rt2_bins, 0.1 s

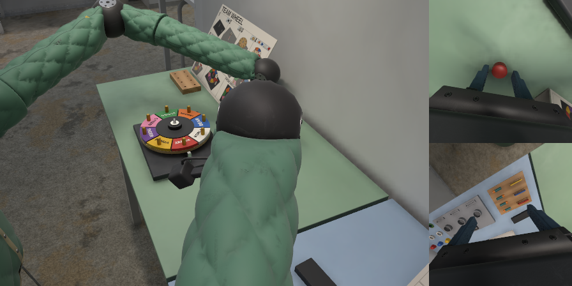R 598 -267 287, 0 0 -100, 11 99 0, 110. L 857 322 26, 0 0 -100, -51 86 0, 50. Base. Camera 474 -559 706, 21 77 -60, 97 -26 -1

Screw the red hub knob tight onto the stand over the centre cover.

0 128 128 128 128 128 128 0 128 128 127 128 128 128 139 128 128 128
